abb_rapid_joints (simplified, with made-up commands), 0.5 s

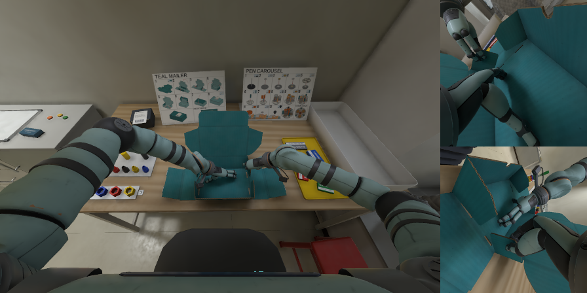R joints 33 49 -53 102 80 -48 -42, 436 -137 68, 39 0 -92, -2 100 0, 0, tips 11 34 104, 16 43 104, 3 44 104. L joints 80 23 -123 80 32 0 53, 404 -4 -2, 1 -2 -100, -19 98 -2, 81, tips 13 31 89, 17 -110 90, 3 -110 91. Torso joints 340. Base. Head 0 49. Camera 86 1 665, 62 0 -78, 0 -100 0
T_ROB_R: MoveAbsJ [33.0,49.4,-52.7,101.6,80.2,-47.9,-42.5], v10, fine, tool0;
T_ROB_R: g_MoveTo 0.0;
T_ROB_R: Set_thumb [10.7,34.0,103.9];
T_ROB_R: Set_index [16.5,43.5,104.3];
T_ROB_R: Set_middle [2.7,43.7,104.4];
T_ROB_L: MoveAbsJ [79.6,22.9,-122.6,80.0,31.7,0.3,53.1], v10, fine, tool0;
T_ROB_L: g_MoveTo 80.6;
T_ROB_L: Set_thumb [12.6,31.1,89.2];
T_ROB_L: Set_index [17.3,-110.0,89.6];
T_ROB_L: Set_middle [3.4,-109.8,90.9];
Set_torso [340.1];
Set_base [0.0,0.0,0.0];
Set_head [0.1,49.3];

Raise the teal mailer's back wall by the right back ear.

T_ROB_R: MoveAbsJ [18.3,47.0,-48.2,107.1,51.2,-33.4,-46.5], v150, fine, tool0;
T_ROB_R: Set_thumb [17.8,63.0,87.9];
T_ROB_R: Set_index [16.5,26.8,95.3];
T_ROB_R: Set_middle [4.4,32.9,99.0];
T_ROB_L: MoveAbsJ [79.7,20.5,-125.2,77.1,32.4,1.9,53.8], v30, fine, tool0;
T_ROB_L: Set_thumb [11.1,22.1,95.3];
T_ROB_L: Set_index [17.3,-109.9,89.6];
T_ROB_L: Set_middle [1.3,-101.9,96.8];
Set_torso [339.2];
